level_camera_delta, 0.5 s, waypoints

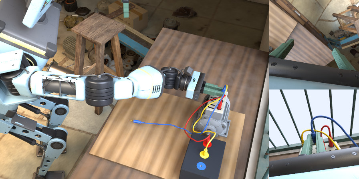R 324 887 849, 93 1 -36, -36 -1 -93, 11. L -44 751 1229, 0 100 0, -10 0 99, 110. Base. Camera 1096, 0 72 70, 100 0 0

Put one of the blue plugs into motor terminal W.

R502513495500500500489 L500500500 B500500500
